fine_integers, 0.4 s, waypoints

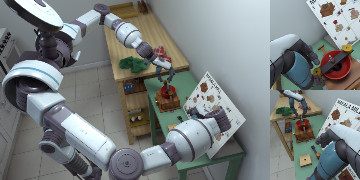R 676 -88 191, -54 19 -82, 34 94 0, 119, tips 21 -14 152, 30 130 154, 6 130 154. L 590 331 163, 2 -5 -100, -100 -1 -2, 28, tips 22 -34 154, 34 -82 155, 9 -82 155. Base. Camera 516 -918 1111, -8 77 -63, 99 2 -11
67587,-8774,19139,-4350,-25002,-1340,11900,2133,-1367,15189,2993,12965,15358,578,13031,15449,58989,33146,16295,22124,-21994,784,2839,2176,-3352,15358,3392,-8247,15510,909,-8215,15462,0,0,0

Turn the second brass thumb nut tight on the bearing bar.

67616,-8763,19156,-4351,-25003,-1343,11900,2124,-1353,15192,2996,12954,15362,572,13023,15453,59083,33081,15422,28881,-11400,600,2769,2192,-3408,15314,3389,-8241,15512,907,-8193,15414,7,7,3
